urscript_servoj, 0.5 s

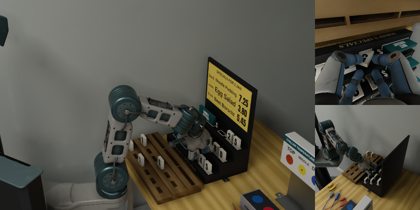R joints 53 -4 4 118 -36 36 -26, 530 -295 90, 52 14 -84, 85 3 53, 35, tips 0 -27 157, 27 0 157, 0 27 158, -27 0 157. Torso joints 537. Base. Camera -806 -851 1101, 76 42 -49, 49 -87 0
servoj([0.9258, -0.0772, 0.0784, 2.0636, -0.6340, 0.6209, -0.4489])
rq_move(199)
set_thumb([0.000, -0.027, 0.157])
set_index([0.027, 0.000, 0.157])
set_middle([0.000, 0.027, 0.158])
set_ring([-0.027, 0.000, 0.157])
set_torso([0.537])
set_base([0.000, 0.000, 0.0000])

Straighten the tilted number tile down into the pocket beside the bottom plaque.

servoj([0.9207, -0.0784, 0.1188, 2.1038, -0.5983, 0.5535, -0.5018])
rq_move(223)
set_thumb([0.000, -0.019, 0.157])
set_index([0.019, 0.000, 0.157])
set_middle([0.000, 0.021, 0.158])
set_ring([-0.019, 0.000, 0.157])
set_base([0.000, 0.000, 0.0001])
